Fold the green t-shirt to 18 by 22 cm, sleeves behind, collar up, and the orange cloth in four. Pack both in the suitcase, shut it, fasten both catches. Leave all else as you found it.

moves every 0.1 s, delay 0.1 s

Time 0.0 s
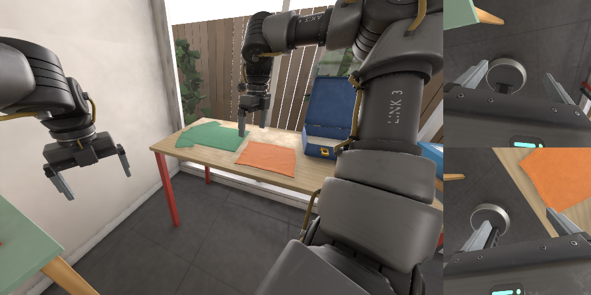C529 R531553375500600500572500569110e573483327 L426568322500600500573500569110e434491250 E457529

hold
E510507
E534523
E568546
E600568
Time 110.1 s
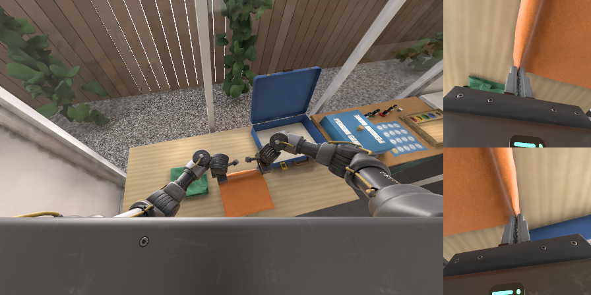C558 R556697337498600508476492597004e607606304 L502697323501600508525507403004e451636273 E500558

R503483487505500501500 L503483487506500500500
R503484485505500501500 L503484486506500500500
R504485484505500501500 L503485485506500500500
R504487484506500501500e519496490 L504487484506500500500
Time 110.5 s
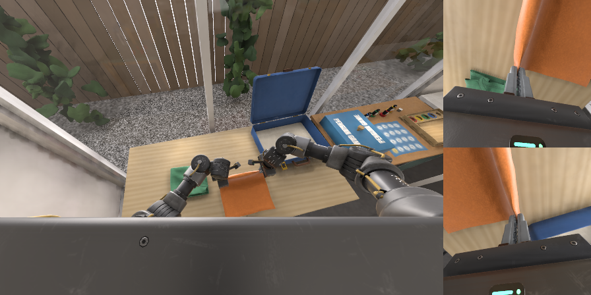C558 R558691332497599514476485596004e614605301 L503691318501599515525514404004e453639264 E500558

R504489483506500501500 L505489482506500499500e490506482
R504491482507500502500 L504491482507500499500e483505488
R504493480507500502500 L504492480507500499500
R505494479508500502500 L505494479508500499500
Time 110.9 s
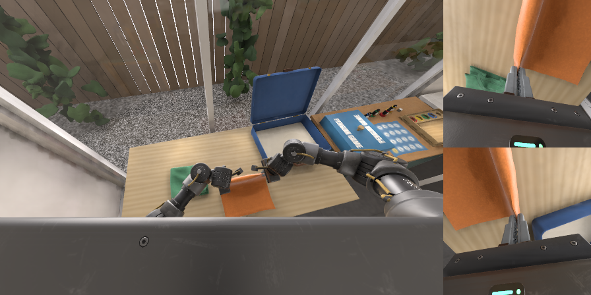C558 R559687326495597523477477595004e621603296 L505687311502597523525522406004e450641257 E500558

R505495479508500502500 L506495478508501499500
R505497478508500502500 L505497479507501499500
R505499478508500502500 L505498479507501499500
R504501478508500502500 L505502479507500499500
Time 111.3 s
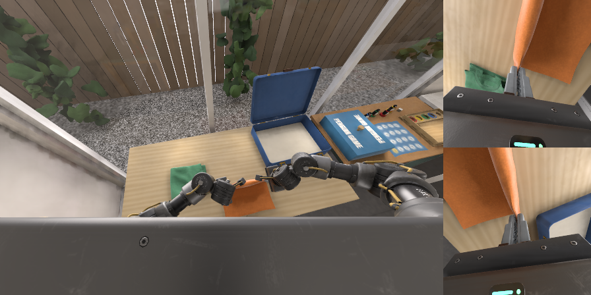C558 R561685317493594532478467592004e629604287 L507685303503594533525531408004e442641258 E500558

R504504478508500502500 L505504479507500499500
R504506479509500502500 L505507479507500500500
R505508480509500501500e514509456 L505509480507501500500
R506508482508500501500e507512461 L505510481507501500500
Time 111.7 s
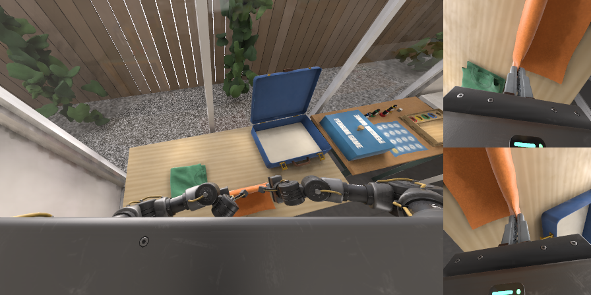C558 R563687309491591541479458588004e637605274 L509687295504590542525540412004e437639266 E500558

R506509484508500501500 L504510483506500500500
R505510486508500501500 L504511484505500500500
R504513487507500501500 L503513486505500499500
R504514488507500501500 L502514487505500499500
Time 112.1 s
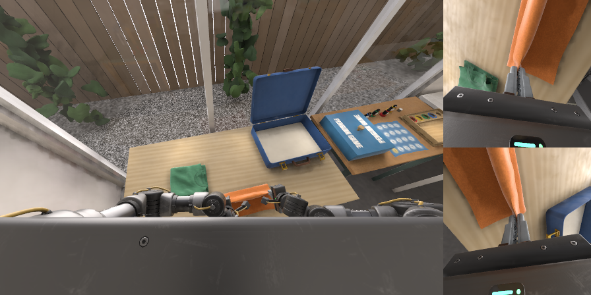C558 R565691303490586549479450584004e638610262 L511691288504587550525547416004e439635276 E500558

R504515489507500501500 L503514488504500499500
R503515489506500501500 L503515489504500500500
R502514491506500501500 L503514490504500500500
R502514492505500501500 L502514491504500500500
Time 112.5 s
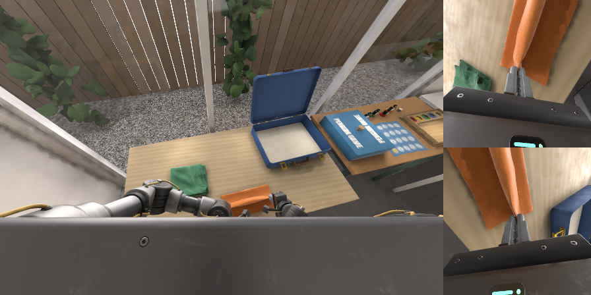C558 R566696298488582556480443580004e636614255 L512696284505583555525552419004e446632282 E500558

R501513493504500501500 L501513493503500500500
R501512494504500501500 L501513494503500501500
R501512495504500500500 L501512495
R501511496504500500500 L502511496502500501500
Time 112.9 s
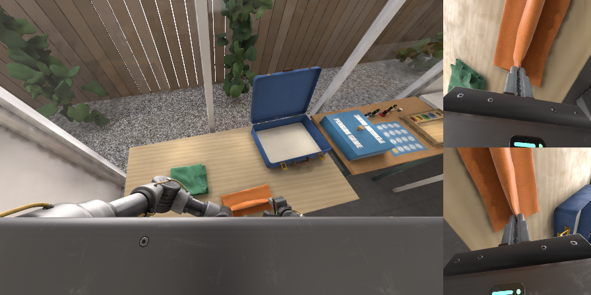C558 R567702295487578561481438576004e633618250 L513702281504581559525556421004e454630284 E500558

R501510497503500500500 L501510497502500500500
hold
R501503499501500500500
R500500500 L500500500
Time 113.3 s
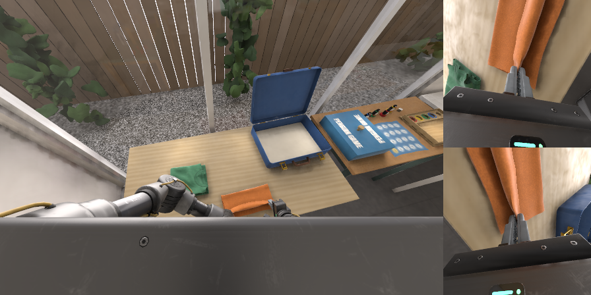C558 R567704295487577563481436574004e631619249 L513704280504580560525558422004e456629284 E500558

hold
hold
R500500500499500500515 L500500498500500500515
R500500500498500500510 L499500497499500500510
hold
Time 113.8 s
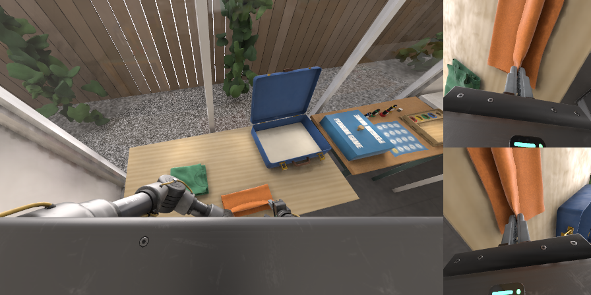C558 R568705295487577562481437575014e632619249 L513705280504580560525557422012e456629284 E500558

hold
L500500500
hold
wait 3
R500500498498500500500 L500500498498500500500
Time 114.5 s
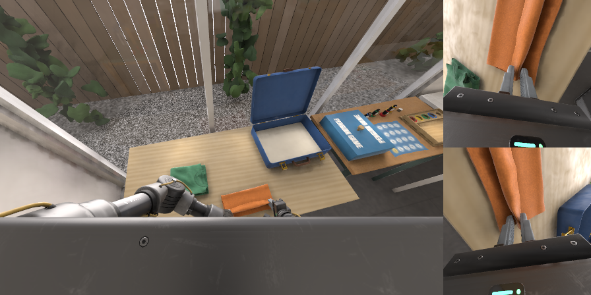C558 R568705295487578562481437575014e632619249 L513705280504580559525557422014e456630284 E500558

R500500497496500499500 L500501497496500499500
R501501496494500499500 L501501495494500499500
R501502495493500499500 L501501495494501499500
R501501494492500499500 L501501493493501499500
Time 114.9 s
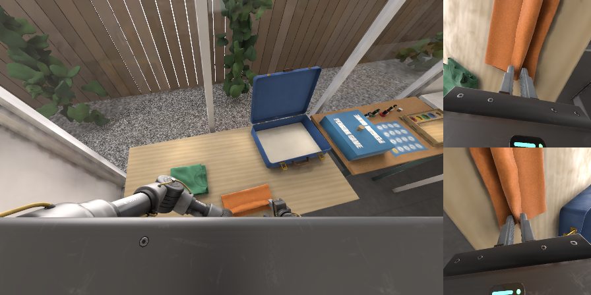C558 R568705294488580558480441578014e633618250 L513705279505583556526553419014e455630284 E500558

R501501493492500498500 L501501492493501498500
R502501492491500498500 L502501491492501498500
R502501490490500498500 L502501490491501498500
R502500489490500498500e507490512 L502501489491501499500e495502498
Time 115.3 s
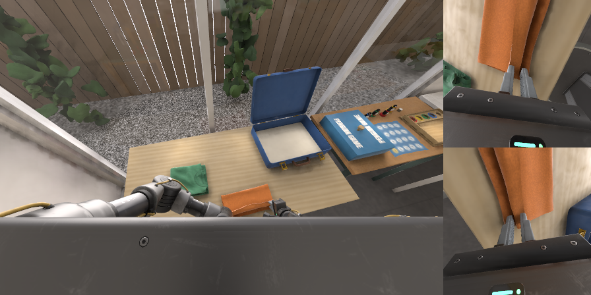C558 R568705291490586550479449584014e635616252 L514705276508587548525545414014e452630284 E500558

R502500489490500498500e506491512 L503500488491500498500e496502497
R503501488489500498500 L503500488491501498500
R503500487489500498500 L503500488490501498500
R502496488489500498500 L502495489490501499500
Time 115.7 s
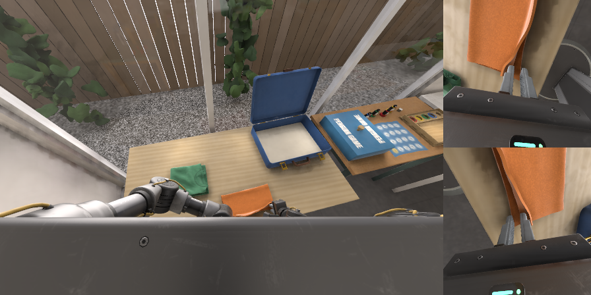C558 R569706287492592538478462590014e637613256 L515705271510592537525534409014e450631284 E500558

R502492489489500498500 L502489489491501499500
R502486492490500498500 L502483492493500499500
R501483493491500498500 L501482496496500499500
R501481497494500499500 L501482499498500499500e491516462
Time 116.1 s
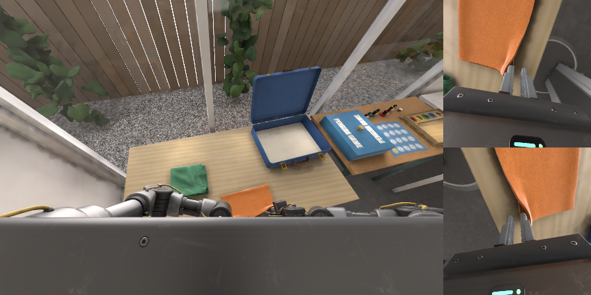C558 R570703283495597525477475594014e639610259 L516702267512596526525522406014e446634277 E500558

R500483499496500499500 L500484502e493514461
R499485501 L500486503e495512461
R497486503498500500500 L500487504
R497487504498500500500 L499489505
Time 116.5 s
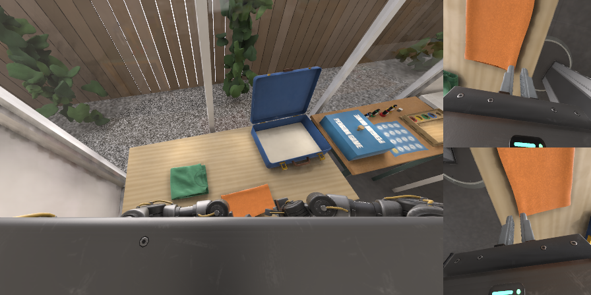C558 R570696282496598519477480595014e639608263 L516696268513596523525520405014e443640263 E500558

R498489504 L499490506
R499494502 L499494504
R500498501
hold
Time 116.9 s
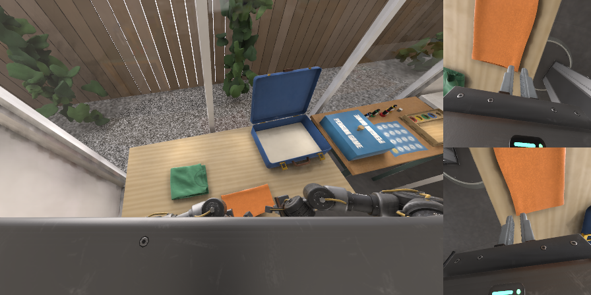C558 R570692283496598518477482596014e638608267 L516692269513596523525520405014e444642253 E500558

hold
hold
R495499500499503500522 L496498504500498500500e494501493
R491498501498506500500 L491496508499496500500e489502487
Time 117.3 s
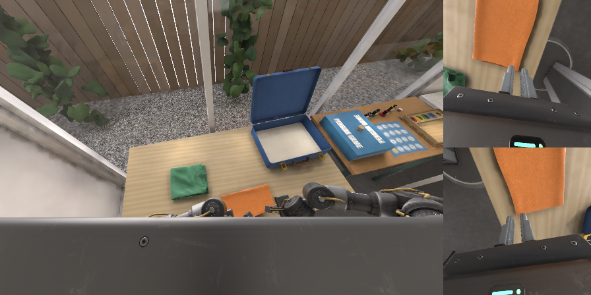C558 R570692283496598517477482596014e637608268 L515692270513596524525520405014e443642253 E500558

R486497503498509501500 L487494512499494500500e486503482
R485497503497511500500 L485493514499493499500e487502482
R484497503497512500500e472509531 L483492516499492499500e491502480
R483497503497513500500e470505536 L483492517498492499500e496501478
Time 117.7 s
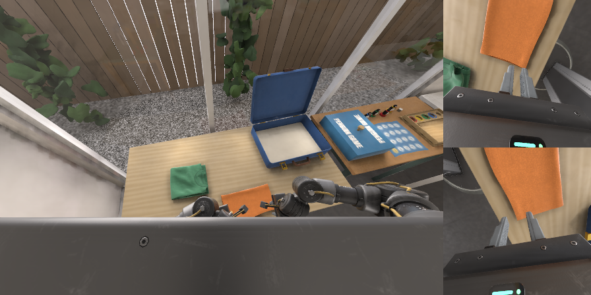C558 R565690284497599515489485598036e631611274 L511689274511597523533518407014e439643247 E500558

R483497503497514500500e469501538 L482492518498491500500e499500476
R482498503496515500500e468500538 L481492519499491500500e502501477
R481498503496515500500e468498536 L480492520499490499500
R480498503496516500500e468497533 L479492522499490499500
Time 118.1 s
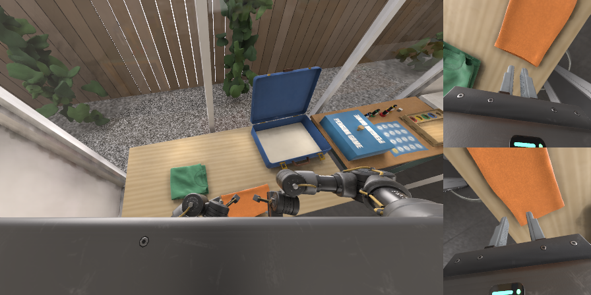C558 R558690285499599511508489599036e620613287 L503687281509597522543516411014e439643237 E500558

R478498502496517501500e469496530 L478493523498489500500
R478499502496518501500e469494529 L478493523498489500500
R478499501496518501500e470492527 L478494523498489500500
R478499502496518500500e471492524 L479495524499489500500
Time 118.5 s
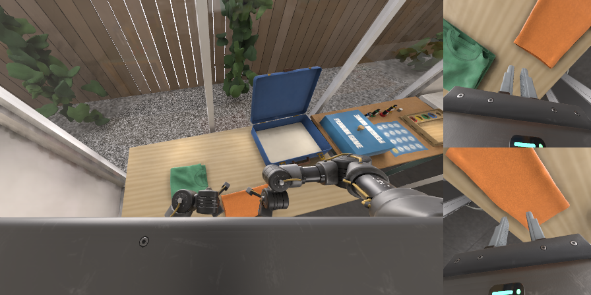C558 R550689286500600506530494595036e608611299 L495684289507598520556512418014e444643229 E500558

R477499501495518501500e473491521 L478497525499488500500
R476500501496519501500e474492519 L479498525499487499500
R477500501497519501500e473492518 L479499525498486500500
R477500501499519500500e471493516 L480499525499485500500
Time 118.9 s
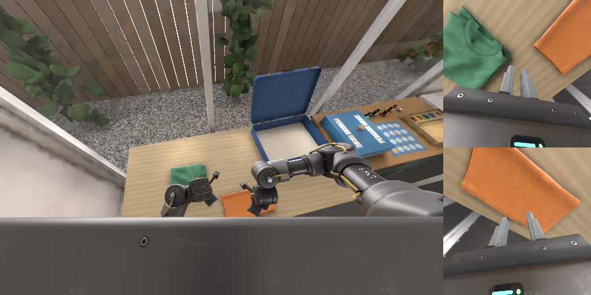C558 R541689286500600501552499585036e597608307 L487683299505598519568510428014e448643229 E500558

R477501502500519500500e471493515 L480499524499484500500
R476502502500519500500e470493513 L480499524499484500500
R477504501500519500500e472495511 L481500523498485500500
R477504501500518500500e475499506 L482499523499486500500
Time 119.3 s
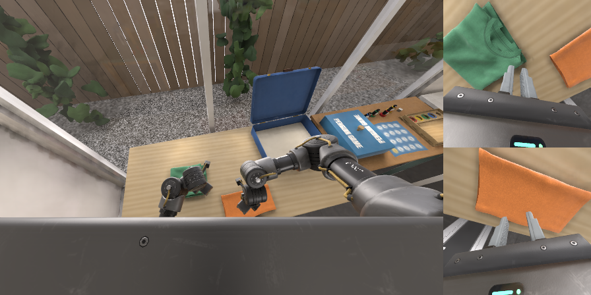C558 R532690287500600500572500570036e586606313 L479683308501599517582509443014e450643233 E500558

R479505500500518500500e478504501 L484500522499486500500
R480506500500518500500 L485499521499487500500
R481507500500518500500 L486500519499488500500
R482507500500517500500 L487499517499489500500
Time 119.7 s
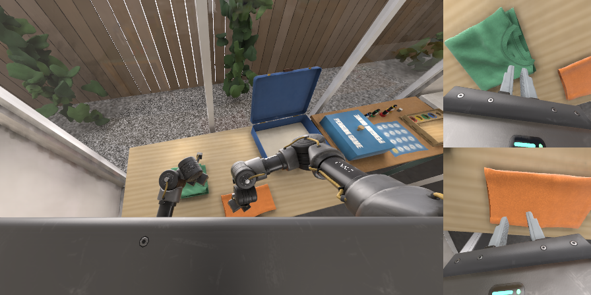C558 R524692287500600500587500550036e577606314 L473683316499599515591507458014e451643240 E500558

R483507500500516501500 L489500515499490500500
R485508500500515500500 L490500513499492500500
R487510500500512500500 L494500508500495500500
R489511500501508500500
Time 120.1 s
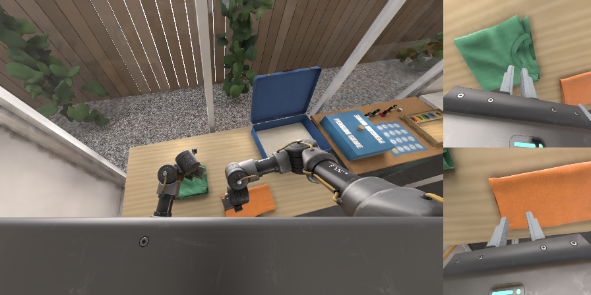C558 R518695287500600500595500531036e572610311 L469683322497599513595507470014e451642245 E500558

R491516499501504500500
R492520499
R494522499
R495520500500500501500
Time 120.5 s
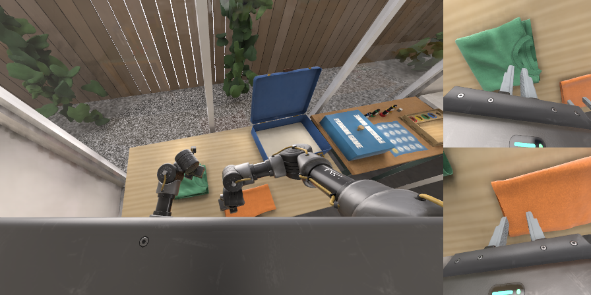C558 R514701287501600500597499526036e569613309 L468683322497599514595507471014e450642246 E500558

R497515500
R499510500e499502498
R500507500500500500500
R500505500
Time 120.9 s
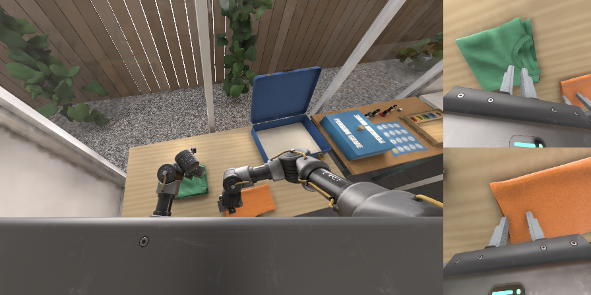C558 R513707287500600500597500526036e568616306 L468683322497599514595507471014e450642246 E500558

hold
R500502500
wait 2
R502502500500500498490
R503502501501500497490
